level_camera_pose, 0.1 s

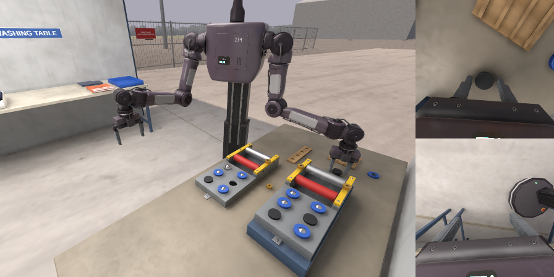R -384 452 840, 0 100 0, 70 0 72, 110. L 643 594 757, 0 100 0, 91 0 -41, 55. Base. Camera 619, 0 48 88, 100 0 0
R404613460500600500570500572110 L661649439500600500591500459055 B500500500

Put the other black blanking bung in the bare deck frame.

L661649439500600500591500459029
